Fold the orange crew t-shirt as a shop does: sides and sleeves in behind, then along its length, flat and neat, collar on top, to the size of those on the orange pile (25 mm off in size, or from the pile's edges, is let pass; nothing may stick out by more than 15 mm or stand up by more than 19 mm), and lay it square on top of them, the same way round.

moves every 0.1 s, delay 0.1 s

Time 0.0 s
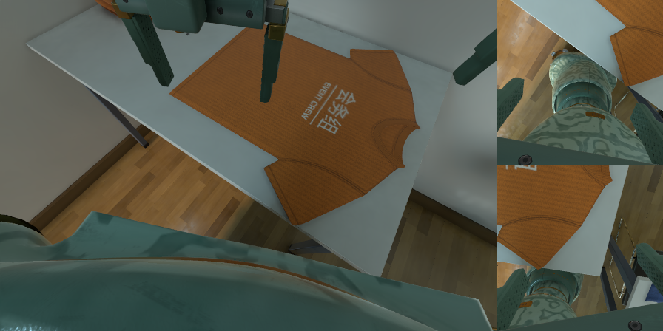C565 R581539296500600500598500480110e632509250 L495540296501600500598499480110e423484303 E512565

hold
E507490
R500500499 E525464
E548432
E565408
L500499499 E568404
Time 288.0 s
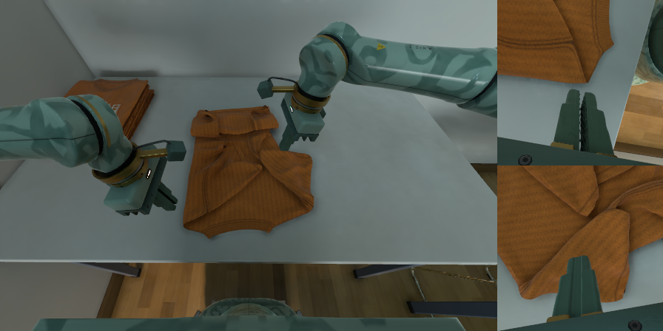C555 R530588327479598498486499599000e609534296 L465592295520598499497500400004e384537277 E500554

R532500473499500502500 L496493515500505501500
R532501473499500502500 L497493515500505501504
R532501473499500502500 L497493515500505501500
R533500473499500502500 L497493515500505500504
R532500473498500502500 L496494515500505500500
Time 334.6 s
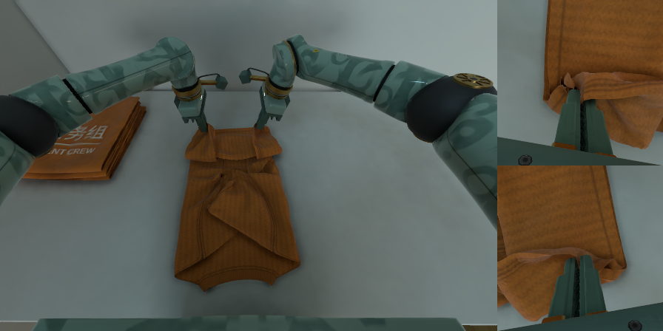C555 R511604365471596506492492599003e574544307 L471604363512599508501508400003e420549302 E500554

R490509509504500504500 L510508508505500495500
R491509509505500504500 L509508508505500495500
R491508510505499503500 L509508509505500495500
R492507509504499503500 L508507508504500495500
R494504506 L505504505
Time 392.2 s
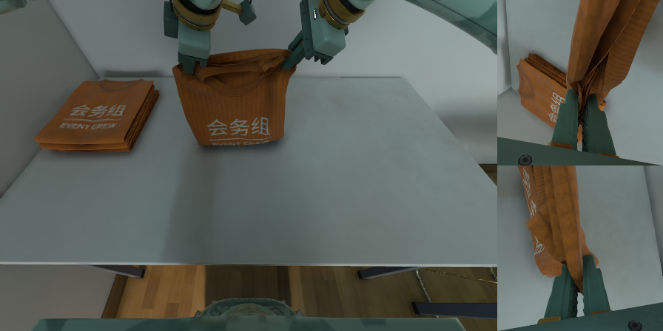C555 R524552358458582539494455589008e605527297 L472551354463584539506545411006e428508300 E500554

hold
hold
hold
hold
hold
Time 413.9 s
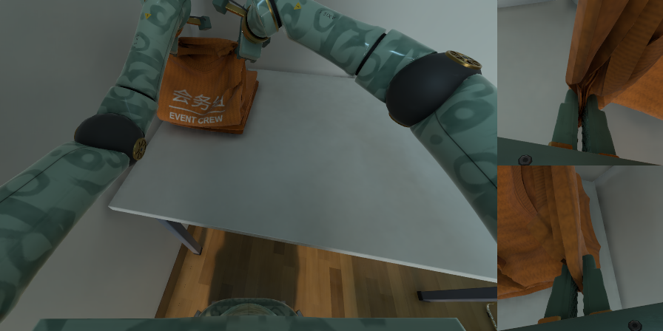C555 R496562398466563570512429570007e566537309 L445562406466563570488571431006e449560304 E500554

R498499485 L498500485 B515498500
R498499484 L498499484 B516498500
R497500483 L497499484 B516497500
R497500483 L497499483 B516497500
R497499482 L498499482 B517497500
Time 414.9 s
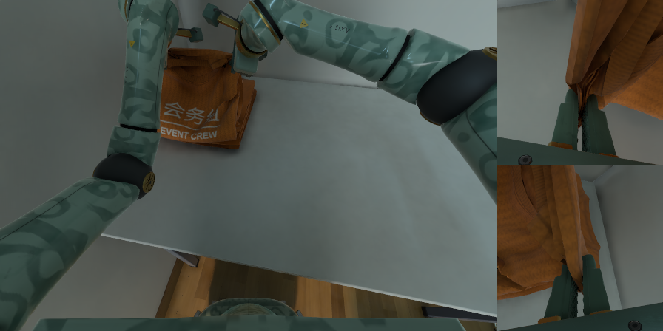C555 R494562381466563570512429570007e576535308 L443562389466562570488571431006e449575296 E500554

R498499483 L498500483 B517497500
R498499483 L498500484 B517497500
R497499483 L497499484 B517497500
R497499484 L497499484 B516498501
R498499485 L498499484 B515498500
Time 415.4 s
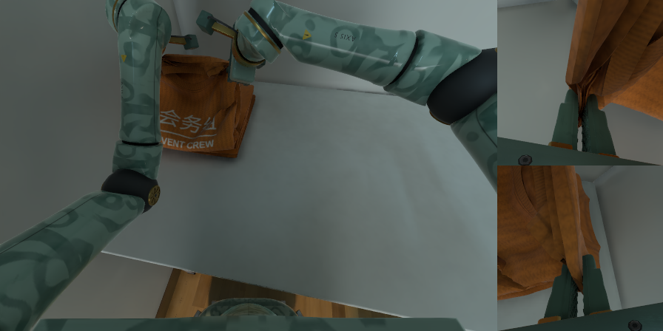C555 R492562372466563570512429570007e578535308 L441562380466562570488571431006e451581293 E500554

R497499485 L497499485 B514498500
R498499485 L498499486 B514498500
R498499487e504495499 L498499487 B513498500
R498500488 L498499488 B512498500
R498499488 L499499489 B511498500
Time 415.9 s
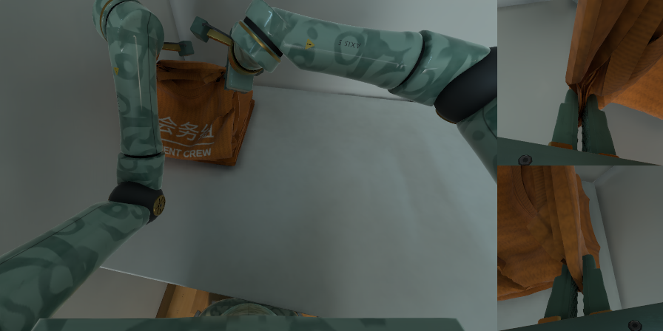C555 R491562365466563570512429570007e580533307 L440562373466562570487571431006e453584289 E500554

R498499489 L499499490 B510498500
R499499491 L498500491 B509498500
R499499492 L498499492 B507499500
R499499494 L499499493 B506499500
R499499494 L499499495 B505499500
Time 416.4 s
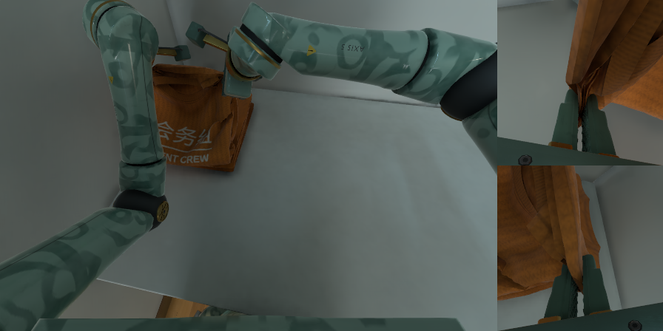C555 R490562361466563570512429570007e580532307 L440562369466563570488571431006e454586287 E500554

R500499496 L500500497 B504500500
R500499497 L500499497
hold
hold
hold
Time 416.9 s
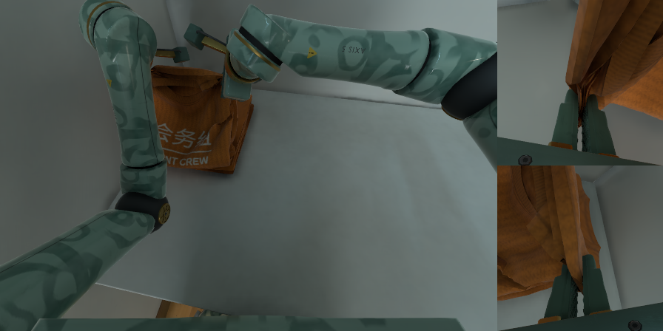C555 R490562359466563570512429570007e580532307 L439562367466563570488571431006e454587287 E500554

hold
hold
hold
R501504505499500500500 L501504505499500500500
R503510512498500501500 L502509512497500500500
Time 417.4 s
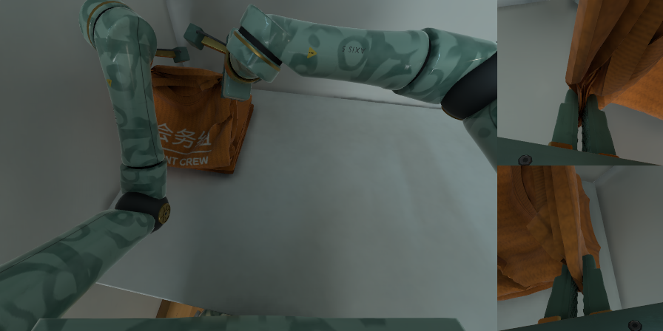C555 R490563360466563570512430570007e580533307 L440562368466563570488570430006e454587287 E500554

R504512515497500501500 L503511516497500500500
R504511515497500501500 L504511515497500500500
R503510514497500500500 L503511514497500500500
R503511514498500500500 L502511514497500501500
R503511515498500501500 L503511514498500501500
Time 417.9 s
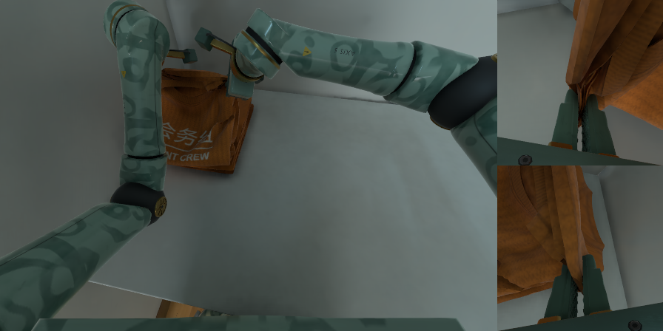C555 R492569368466567566513434574007e579538307 L441569376465567565487566426006e452583290 E500554

R504511515497500501500 L504511514498500501500
R504511514497500501500 L503511514497501500500
R503511514497500501500 L503511515497501500500
R503511515497500501500 L503511515497500500500
R503511514 L503511514497500501500
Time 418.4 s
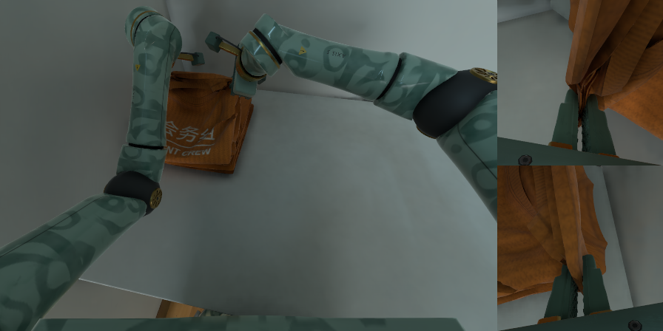C555 R493575376465570562514439578007e576542307 L443575384465570562487561422006e451579293 E500554

R504511513498500500500 L503511513
R503510512498500500500 L503511511499500500500
R502511511 L502511511499500500500
R502511511499500501500 L502511511498500500500
R503511511498500501500 L502511511498500500500
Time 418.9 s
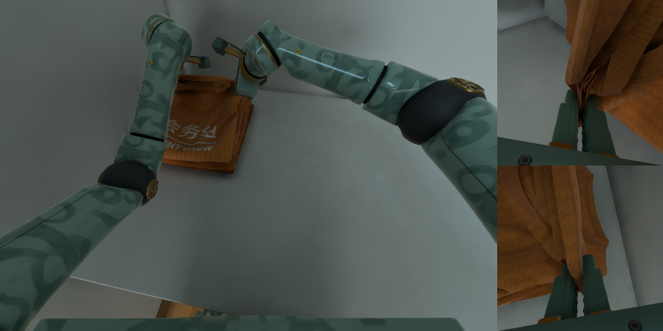C555 R495582383464572559514442580007e573545307 L444581391464573559486558420006e450575296 E500554

R502510511 L502510511498500500500
R502511510498500500500 L502511510
R502511511 L502511510499500501500
R502511511498500500500 L502511511498500501500
R503510510 L502510511
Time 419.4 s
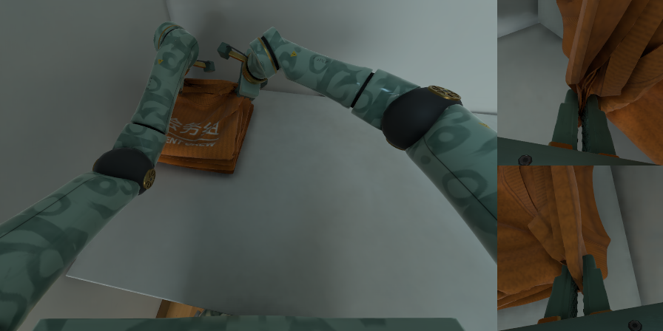C555 R496588389464574556514445582007e567548307 L445587397463574556486555418006e450569299 E500554

R502506506 L501506506
hold
hold
hold
R500499500
hold
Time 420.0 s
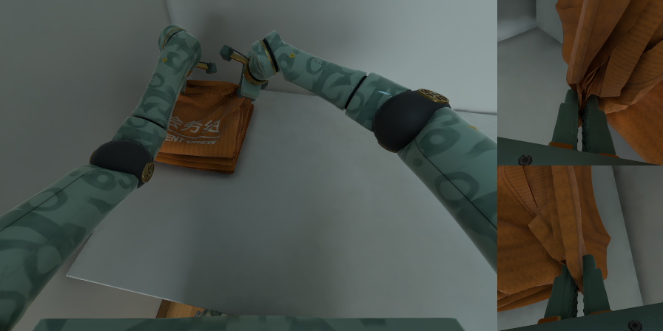C555 R496590391464575556514445582007e566549307 L445589399463574556486555418006e450568300 E500554

R500499500500500501500 L501499500
hold
hold
R500499499
L500499500
hold
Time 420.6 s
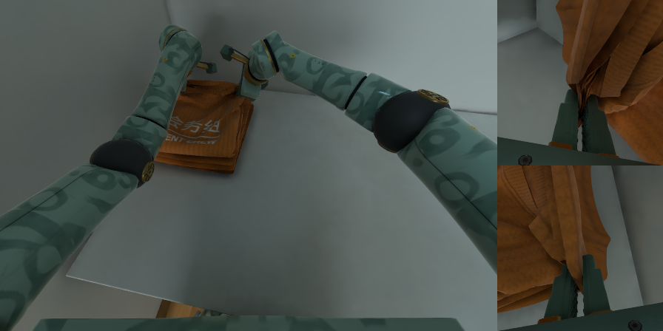C555 R496590391463574556515445582007e566549307 L445589399463574556486555418006e450567300 E500554

L500500500
R501502501499500500500 L500503502499501500500
R501505504 L500506504498501500500
R501508505499500500500 L500508505
R501509505499500500505 L501508505499500500503
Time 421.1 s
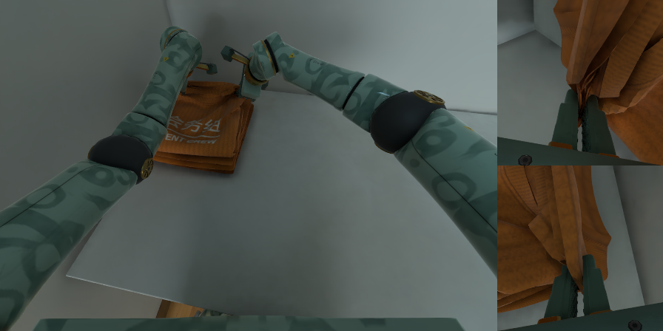C555 R496592392463575555515446583007e564549307 L446592401464575555485553417006e450565301 E500554

R501506504 L501506503
R500502502500500500505 L500502502500500500508
R500500501 L500500501
R500499501501500500508 L500499501501500500509
R500500502 L501499501
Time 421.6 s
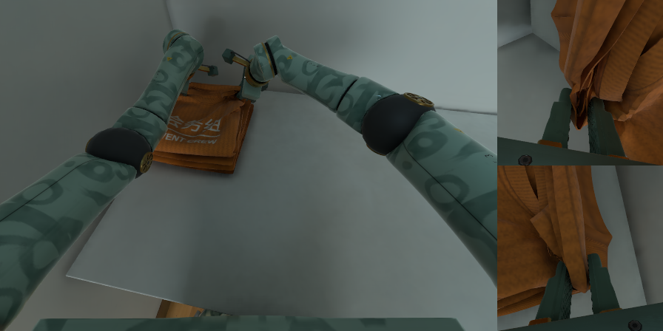C555 R497594394463575555514447583026e562550307 L446593402464576555485553417026e451563302 E500554

R501500502501500499500 L501500502501500500500
R501500503502500499500 L501500504502500500500
R501500505504500499500 L501500506503500499500
R501501507504500500500 L501501507504500499500
R501501508504500500500 L501501508505500499500
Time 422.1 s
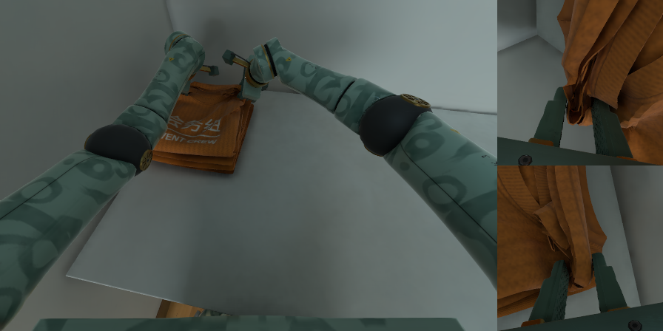C555 R497594396464573558514443581026e560551306 L446594405464574558486557419026e451561302 E500554

R501501508504500499500 L501501508504500499500
R502501507504500499497 L502500508504501499497
R502500508505500499500 L502500507505501499496
R502500508505500499500 L502500507505500499500
R501499508505500499500 L501500508505500499500
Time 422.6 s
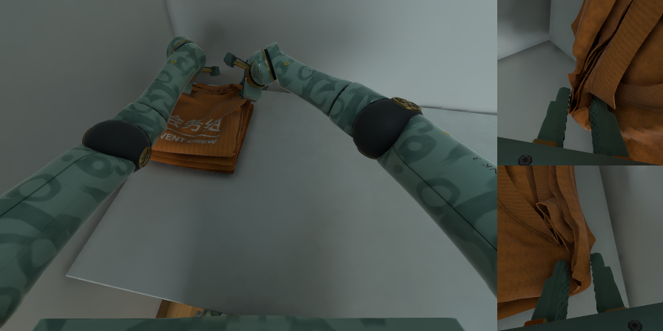C555 R498595401465569563513437576023e558552306 L447595409465569563487563424022e451559303 E500554

R501499507505500499500 L502499508505500499500
R502500507505500499500 L502500508505500500500
R502500508505500500497 L502499508505500500500
R502500508505501500500 L502500508505500499500
R501500507505500499500 L501500507505500499500
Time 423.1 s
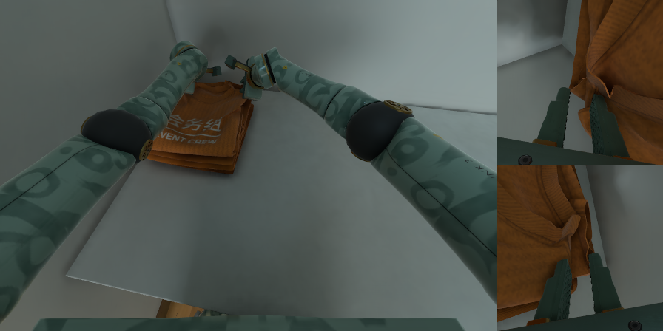C555 R499595405466564569512430571020e555553305 L448595413466564569487570429022e454554304 E500554

R500499505 L501500504
R500499502 L501499502
hold
R500499499501501500503
L499500499500500500500
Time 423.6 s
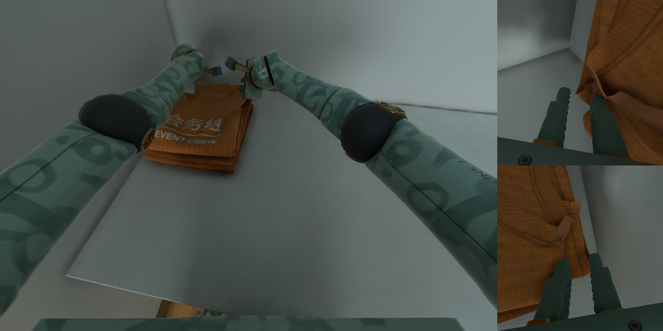C555 R499595406467562571512428568021e554553305 L448595415466562571487572431022e456549305 E500554

R500499499500500500500
hold
hold
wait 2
R500500500
R501500501
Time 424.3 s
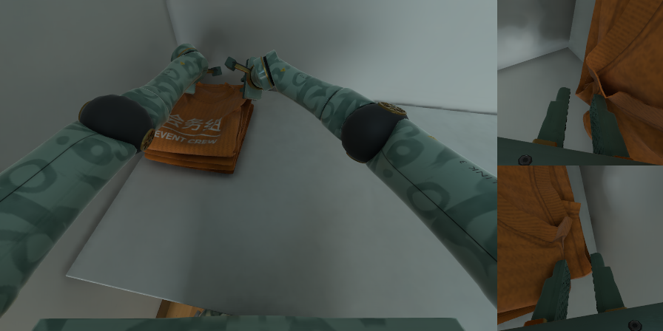C555 R499595406467562571512428568023e554553305 L448595415466562571488571431022e456549305 E500554

hold
hold
hold
R500491496 L502491497500500499500
R501483494 L503484494
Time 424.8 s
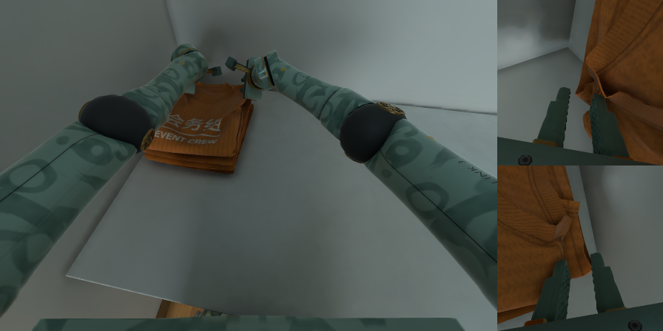C555 R499595407467562571512428569023e554553305 L448595415466562571488571431022e454553304 E500554

R503479492 L502480491501500499500
R503481491 L503479490500501499500
R506484485497500500500 L503480485498501498500
R508487478493500500500 L504481480496502498500
R510490474491501500500e528487501 L505481477494502498500
